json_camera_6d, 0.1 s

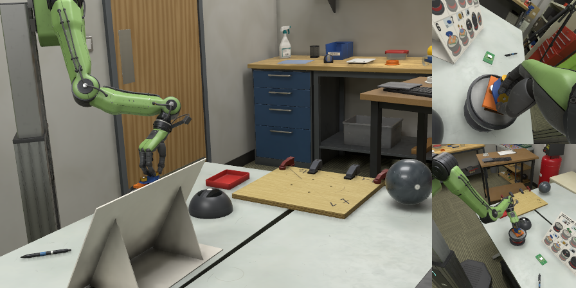R -199 91 1914, 9 98 17, -69 19 -70, 17, tips 15 32 123, 23 62 125, 7 66 125, -10 40 64. Base. Camera 1446, -5 -97 -25
{"arm": {"position": [-0.199, 0.091, 1.914], "rotation": [0.716, 0.061, -0.695, -0.692, 0.186, -0.697], "gripper": 0.017, "thumb": [0.015, 0.032, 0.123], "index": [0.023, 0.062, 0.125], "middle": [0.007, 0.066, 0.125], "ring": [-0.010, 0.040, 0.064]}, "base": [0.000, 0.000, 0.000]}

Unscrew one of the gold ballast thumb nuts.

{"arm": {"position": [-0.199, 0.090, 1.913], "rotation": [0.906, 0.062, -0.418, -0.419, 0.258, -0.871], "gripper": 0.002, "thumb": [0.016, 0.039, 0.122], "index": [0.023, 0.059, 0.124], "middle": [0.006, 0.060, 0.123], "ring": [-0.010, 0.040, 0.061]}, "base": [0.000, 0.000, 0.000]}
